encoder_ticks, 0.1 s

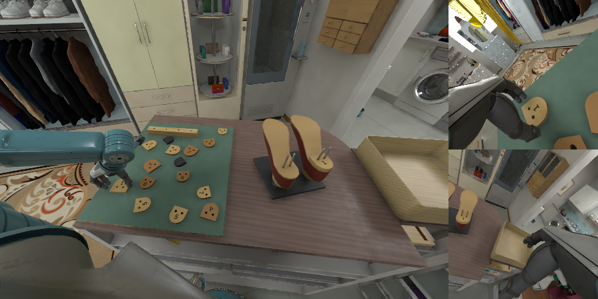R joints 144 75 -95 108 94 -94 34, 420 -379 403, 0 0 -100, 100 0 0, 96, tips 15 -12 123, 21 106 124, 4 106 125. L joints 102 95 -123 130 55 -103 154, 248 503 37, 0 0 -100, 42 -91 0, 64, tips 15 -7 124, 24 -86 126, 7 -86 125. Torso joints 334. Base. Head 27 45. Camera 132 36 512, 64 32 -70, 45 -89 0
3682,2897,972,3278,3122,973,2431,96,15,-12,123,21,106,124,4,106,125,3212,3124,643,3525,2679,875,3803,64,15,-7,124,24,-86,126,7,-86,125,334,0,0,2048,2350,2555

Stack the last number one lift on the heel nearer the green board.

3682,2897,972,3278,3122,973,2431,96,15,-12,123,21,106,124,4,106,125,3195,3110,629,3512,2669,901,3820,60,15,-9,124,24,-86,126,7,-86,125,334,0,0,2048,2349,2555
